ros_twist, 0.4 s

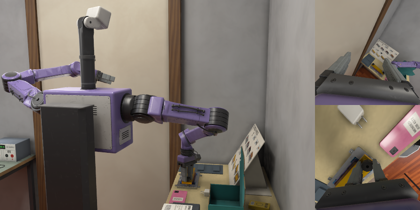R 385 -342 852, 0 0 -100, -87 50 0, 31. L 533 151 1332, 54 -78 -32, -77 -61 20, 94. Base. Camera -1095 -721 1446, 93 34 -14, 34 -94 -1

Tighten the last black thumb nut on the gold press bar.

right_twist: {linear: {x: 0.000, y: 0.000, z: 0.000}, angular: {x: 0.00, y: 0.00, z: -0.31}}
right_gripper: {position: 0.046}
left_twist: {linear: {x: 0.000, y: 0.000, z: 0.000}, angular: {x: 0.00, y: 0.00, z: 0.00}}
left_gripper: {position: 0.094}
cmd_vel: {linear: {x: 0.000, y: 0.000}, angular: {z: 0.000}}
